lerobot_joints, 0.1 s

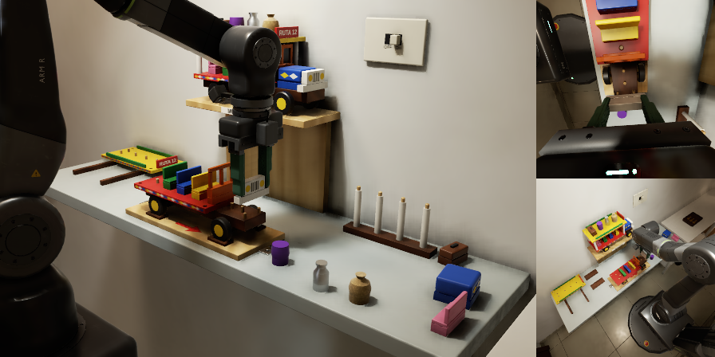R joints 12 16 99 1 64 -101, 413 -141 916, 0 1 -100, 100 -2 0, 53. Torso joints 334. Base. Camera -253 -732 1222, 73 61 -32, 64 -77 1
{"j1.pos": 12.1, "j2.pos": 16.1, "j3.pos": 99.5, "j4.pos": 0.5, "j5.pos": 64.4, "j6.pos": -101.5, "grip.pos": 48, "t1.pos": 333.6, "forward.pos": 0.0, "left.pos": 0.0, "turn_left.pos": 0.0}

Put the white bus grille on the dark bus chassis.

{"j1.pos": 11.9, "j2.pos": 16.2, "j3.pos": 99.8, "j4.pos": 0.1, "j5.pos": 64.0, "j6.pos": -100.8, "grip.pos": 39, "t1.pos": 333.6, "forward.pos": 0.1, "left.pos": -0.1, "turn_left.pos": 0.0}
